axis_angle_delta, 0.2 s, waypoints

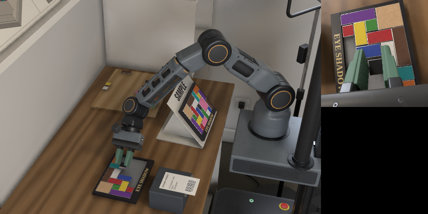R 525 356 62, 3 74 -67, 100 -4 0, 22. Base. Camera 110 1479 1111, 20 -80 -57, -97 -25 1

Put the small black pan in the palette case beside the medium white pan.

position: -0.2 0.6 -1.4; rotation: 0.15 -0.03 0.99 0.9; gripper: 0.0
